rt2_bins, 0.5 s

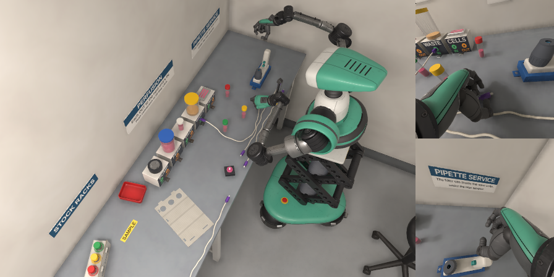R 551 -333 260, 15 34 -93, 91 -42 0, 16, tips 17 25 106, 17 69 108, 6 43 74, -10 40 66, -22 39 59. L 415 -92 22, 16 -43 -89, -94 -34 0, 16, tips 17 -25 106, 17 -69 108, 6 -43 74, -10 -40 66, -21 -39 60. Base. Camera 38 1167 1594, 28 -48 -83, -88 -47 -3

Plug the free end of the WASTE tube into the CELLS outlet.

0 128 128 128 128 128 128 213 128 128 128 128 128 128 128 128 128 128 128 128 128 128 128 129 129 112 126 128 130 238 129 126 128 129 133 128 128 129 128 128 127 127 128 128 128 128 128 128
